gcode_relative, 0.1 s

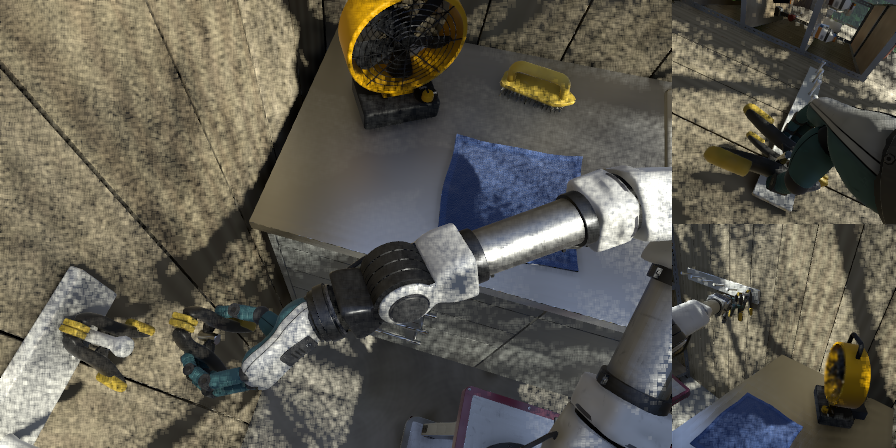R 728 -157 254, 96 -2 -26, 1 100 -3, 52, tips 15 14 124, 21 81 126, 4 80 125, -12 79 121. Camera 528 -81 810, 17 -43 -89, -95 -31 -3

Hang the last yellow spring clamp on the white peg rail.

G91 G1 X5.9 Y11.6 Z4.2 A-0.2 B-2.2 C0.1 S37.6
